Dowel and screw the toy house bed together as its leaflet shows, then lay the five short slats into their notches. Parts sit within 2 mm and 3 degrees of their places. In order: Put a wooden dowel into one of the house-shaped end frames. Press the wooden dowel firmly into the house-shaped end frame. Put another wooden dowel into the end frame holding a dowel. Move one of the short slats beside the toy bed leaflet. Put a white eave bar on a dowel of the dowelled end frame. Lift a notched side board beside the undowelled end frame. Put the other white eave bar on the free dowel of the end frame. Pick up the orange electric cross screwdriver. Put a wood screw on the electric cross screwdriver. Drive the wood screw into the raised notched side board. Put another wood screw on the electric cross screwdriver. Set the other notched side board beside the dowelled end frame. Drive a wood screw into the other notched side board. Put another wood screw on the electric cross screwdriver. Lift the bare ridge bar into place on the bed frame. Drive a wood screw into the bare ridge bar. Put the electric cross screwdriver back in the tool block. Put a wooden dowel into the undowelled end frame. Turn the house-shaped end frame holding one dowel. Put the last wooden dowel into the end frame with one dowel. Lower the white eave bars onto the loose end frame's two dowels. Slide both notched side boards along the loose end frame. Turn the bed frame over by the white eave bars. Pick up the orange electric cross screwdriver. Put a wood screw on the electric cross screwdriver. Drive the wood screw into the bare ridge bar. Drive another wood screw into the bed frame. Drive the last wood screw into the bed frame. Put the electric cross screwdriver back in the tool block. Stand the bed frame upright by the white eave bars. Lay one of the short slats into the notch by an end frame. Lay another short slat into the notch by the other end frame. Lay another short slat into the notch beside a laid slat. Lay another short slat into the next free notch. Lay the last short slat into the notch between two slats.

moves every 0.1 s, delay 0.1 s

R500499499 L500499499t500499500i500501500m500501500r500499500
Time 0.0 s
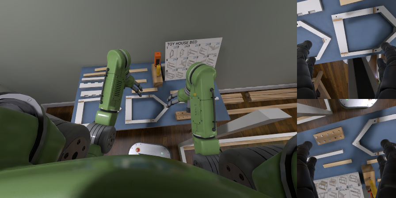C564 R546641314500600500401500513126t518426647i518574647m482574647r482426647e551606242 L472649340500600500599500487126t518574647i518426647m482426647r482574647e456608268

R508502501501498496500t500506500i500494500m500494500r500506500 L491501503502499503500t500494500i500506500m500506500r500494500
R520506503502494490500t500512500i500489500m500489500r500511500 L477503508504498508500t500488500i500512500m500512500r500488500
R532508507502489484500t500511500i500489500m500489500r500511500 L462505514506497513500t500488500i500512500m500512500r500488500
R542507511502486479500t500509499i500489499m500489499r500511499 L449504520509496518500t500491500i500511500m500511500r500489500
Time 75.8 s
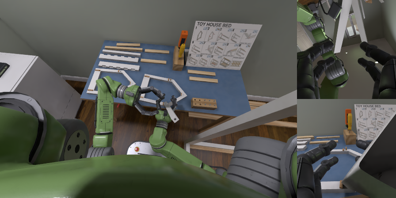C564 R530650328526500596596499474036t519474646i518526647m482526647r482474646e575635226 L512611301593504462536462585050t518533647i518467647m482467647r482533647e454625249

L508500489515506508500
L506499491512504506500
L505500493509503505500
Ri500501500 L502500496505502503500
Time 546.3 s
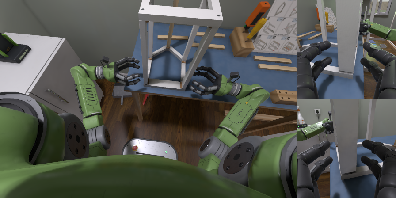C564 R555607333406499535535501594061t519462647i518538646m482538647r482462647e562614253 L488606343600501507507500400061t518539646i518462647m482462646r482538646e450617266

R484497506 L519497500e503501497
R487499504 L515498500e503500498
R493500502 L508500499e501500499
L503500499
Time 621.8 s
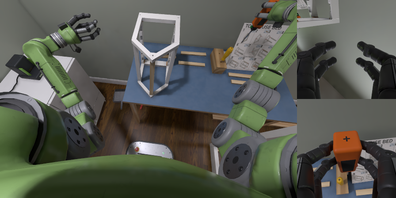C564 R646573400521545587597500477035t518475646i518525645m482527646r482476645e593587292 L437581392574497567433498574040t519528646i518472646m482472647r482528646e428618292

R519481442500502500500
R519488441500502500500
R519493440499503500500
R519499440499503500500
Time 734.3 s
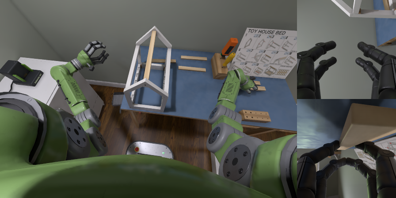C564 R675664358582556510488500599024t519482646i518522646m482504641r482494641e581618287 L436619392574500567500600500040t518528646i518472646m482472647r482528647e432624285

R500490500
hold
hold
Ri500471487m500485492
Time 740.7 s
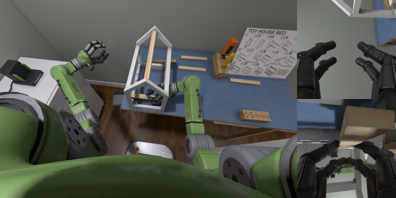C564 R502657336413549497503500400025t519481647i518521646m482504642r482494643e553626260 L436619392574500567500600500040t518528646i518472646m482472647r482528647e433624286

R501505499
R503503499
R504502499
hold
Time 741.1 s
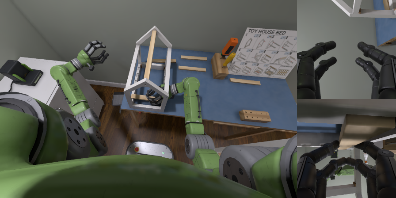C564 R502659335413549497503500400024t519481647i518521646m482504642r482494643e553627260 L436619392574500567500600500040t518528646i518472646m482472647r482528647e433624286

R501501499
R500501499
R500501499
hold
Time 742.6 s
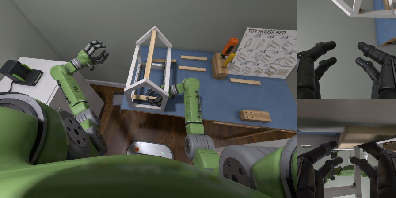C564 R503661335413549497503500400038t519474647i518528647m482519645r482480646e553627260 L436619392574500567500600500040t518528646i518472646m482472647r482528647e433624286

R501498499m500505501
R501494499r500497500
R502490500
R505488503
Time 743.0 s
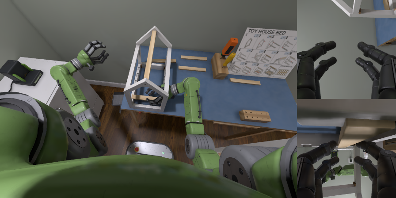C564 R503659335413549497503500400035t519474647i518526647m482524646r482476647e553627260 L436619392574500567500600500040t518528646i518472646m482472647r482528647e433624286

R511489507m500501500
R518492509
R525495506
R533496500
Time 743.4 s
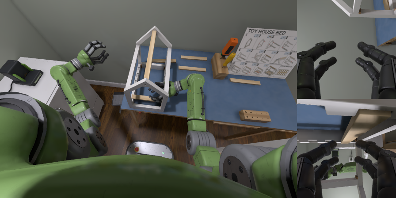C564 R509655339413549497503500400035t519474647i518525647m482525646r482475646e554625263 L436619392574500567500600500040t518528646i518472646m482472647r482528647e433624286

R531497496
R517499496
hold
hold
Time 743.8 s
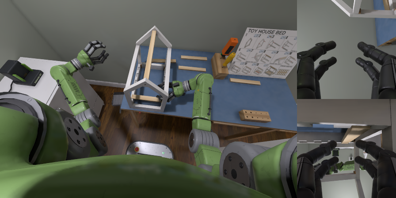C564 R518655338413549497503500400035t519474647i518525647m482525646r482475646e557624264 L436619392574500567500600500040t518528646i518472646m482472647r482528647e433624286

hold
hold
R515499497
R530499495500501500500
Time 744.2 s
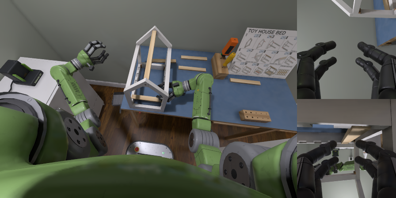C564 R519655338413549497503500400035t519474647i518525647m482525646r482475646e557624264 L436619392574500567500600499040t518528646i518472646m482472647r482528647e433624286

R540499494498505497500
R543499494496509494500
R537497497495515490500
R528495502493520486500
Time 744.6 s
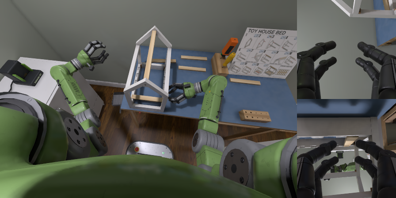C564 R536654336416554504493496400035t519474647i518525647m482525646r482475646e560622262 L436619392574500567500600500040t518528646i518472646m482472647r482528647e433624286

R521492509492523484500
R518490516491524484500
R516489524492524484500
R516487530492523484500
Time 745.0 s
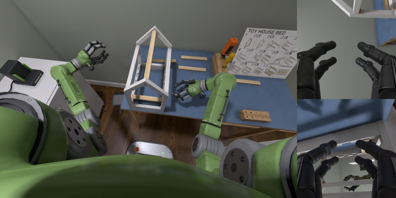C564 R546651344439575523454490412035t519474647i518525647m482525646r482475646e558621259 L436619392574500567500600500040t518528646i518472646m482472647r482528647e433624286

R517484536492523484500
R518481541492523484500
R518481542493521486500
R518482541495518487500
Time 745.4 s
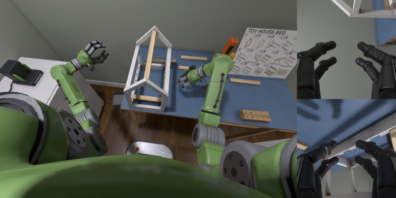C564 R555645361466589529426493433035t519474647i518525647m482525646r482475646e559615272 L436619392574500567500600499040t518528646i518472646m482472647r482528647e433624286

R517485535496515490500
R515488526497511492500
R509493514
R504497504500502498500
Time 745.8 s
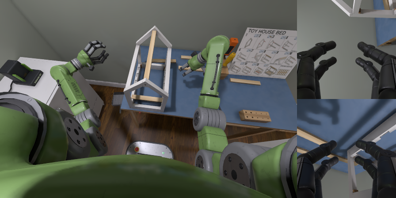C564 R561640372481594528416499446035t519474647i518525647m482525646r482475646e560609282 L436619392574500567500600499040t518528646i518472646m482472647r482528647e433624285

hold
R500499498
B501500500
B508500500
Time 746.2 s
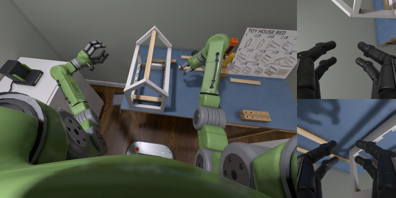C564 R561640373482594529415500447035t519474647i518525647m482525646r482475646e560608284 L436619392574500567500600500040t518528646i518472646m482472647r482528647e433624286

B519500500
B531500500
B538500500
B540500500
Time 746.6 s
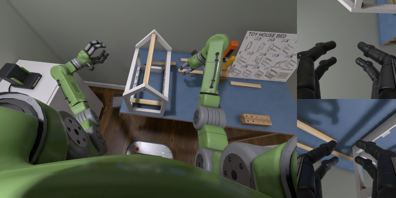C564 R561640373482594529415500447035t519474647i518525647m482525646r482475646e560608285 L436619392574500567500600500040t518528646i518472646m482472647r482528647e433624287

B534500500
B522500500
B509500500
hold
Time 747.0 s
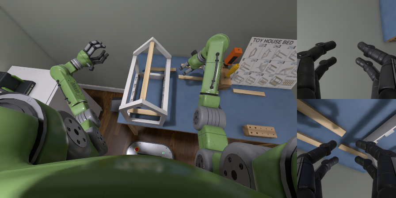C564 R561640371482594528415499447035t519474647i518525647m482525646r482475646e559608280 L436619390574501567500600499040t518528646i518472646m482472647r482528647e433624282

hold
hold
hold
hold
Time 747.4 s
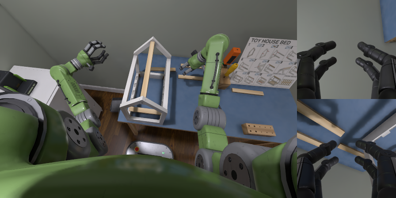C564 R561639373482594529415500447035t519474647i518525647m482525646r482475646e560608285 L436618392574500567500600500040t518528646i518472646m482472647r482528647e433624287

hold
hold
hold
hold
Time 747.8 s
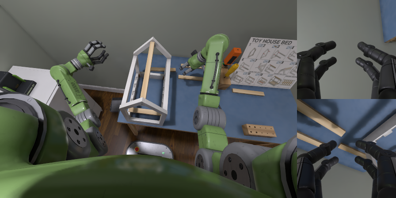C564 R561640373482594529415500447035t519474647i518525647m482525646r482475646e560608284 L436619391574500567500600500040t518528646i518472646m482472647r482528647e433624285

hold
R501505500e500505501 L501505500e500505501
R501513500e500513501 L501513500e500513501
R500521499e500520501 L501520499e500520501
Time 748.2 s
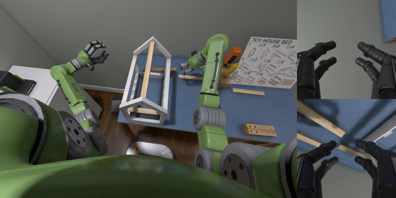C564 R561640373482594529415500447035t519474647i518525647m482525646r482475646e560608284 L436619392574500567500600499040t518528646i518472646m482472647r482528647e433624286

R500525499e500523500 L500524499e500522501
R500525499e500524500 L500525498e500522501
R500523499e500523500 L500523499e500522501
R501521499e500522501 L501521499e500522501
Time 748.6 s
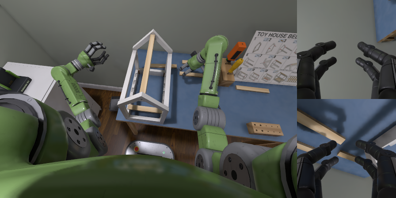C564 R561641373482594529415500447035t519474647i518525647m482525646r482475646e560608283 L436620392574500567500600500040t518528646i518472646m482472647r482528647e433623285

R501520499e500521501 L501519499e500521501
R501515499e500519502 L501515499e500520501
R500507499e500512502 L500507499e499513501
hold
